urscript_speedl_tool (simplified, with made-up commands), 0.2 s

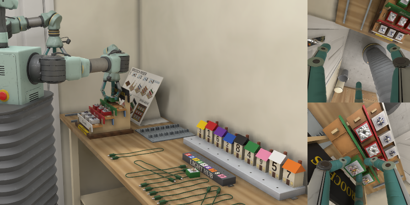R -225 496 2111, -3 100 -2, -83 -1 55, 41, tips 0 -31 146, 20 12 144, -27 17 146. L -533 326 2177, 0 100 0, 97 0 -24, 142, tips 0 82 147, 71 -41 147, -71 -41 147. Base. Camera 666, 0 24 97, 100 -1 0

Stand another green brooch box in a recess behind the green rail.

right: speedl(in_tool([-0.005, 0.009, 0.015, -0.02, 0.03, 0.07]), a=5)
right: rq_move(209)
right: set_thumb([0.000, 0.000, 0.000])
right: set_index([0.000, 0.000, 0.000])
right: set_middle([0.000, 0.000, 0.000])
left: speedl(in_tool([0.000, 0.000, 0.000, 0.00, 0.00, 0.00]), a=5)
left: rq_move(0)
left: set_thumb([0.000, 0.000, 0.000])
left: set_index([0.000, 0.000, 0.000])
left: set_middle([0.000, 0.000, 0.000])
set_base([0.000, 0.000, 0.00])
